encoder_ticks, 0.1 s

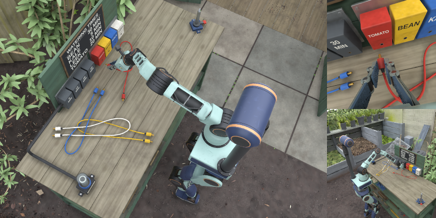R joints -12 57 -40 90 100 33 -90, 733 -142 87, 62 0 -78, 1 -100 0, 18. Torso joints 388. Base. Camera 65 707 1777, 15 -40 -90, -89 -46 6
1916,2700,1594,3077,3191,2428,1026,18,388,0,0,2048

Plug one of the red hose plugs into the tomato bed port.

1923,2706,1592,3061,3176,2432,1042,0,388,0,0,2048
